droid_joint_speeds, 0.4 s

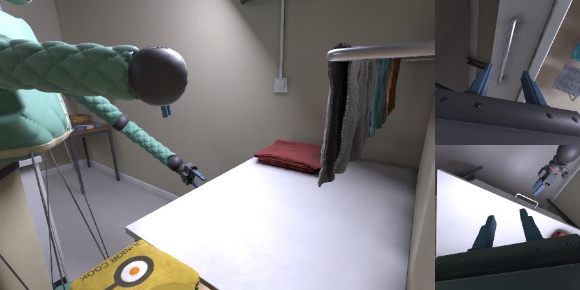R joints 82 29 -82 126 82 -99 108, 568 23 1133, 8 -2 -100, 22 98 0, 43. L joints 27 49 -66 99 -2 2 -42, 704 146 742, 59 -74 -32, 20 -25 95, 52. Torso joints 796. Base. Camera 586 -991 1285, 17 94 -29, 98 -19 -4

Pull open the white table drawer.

[0.00, 0.00, 0.00, 0.00, 0.00, 0.00, 0.00, 0.61, 0.10, -0.27, -0.05, -0.28, -0.04, 0.02, -0.01, 0.53, 0.000, 0.000, 0.000, 0.000]
